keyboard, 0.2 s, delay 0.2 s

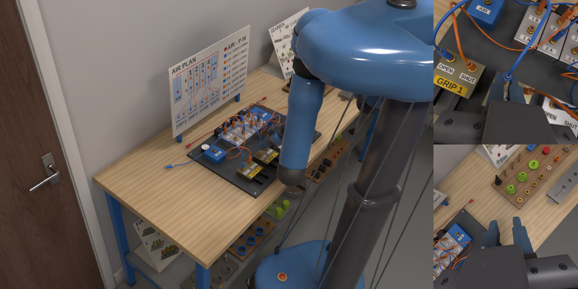R 500 914 1674, -9 82 56, 98 -2 19, 24. L 218 1177 1330, -58 77 26, 42 0 91, 11. Base. Camera 1279, 1 66 75, 100 -2 0

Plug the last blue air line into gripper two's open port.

L> d1 f1 x11
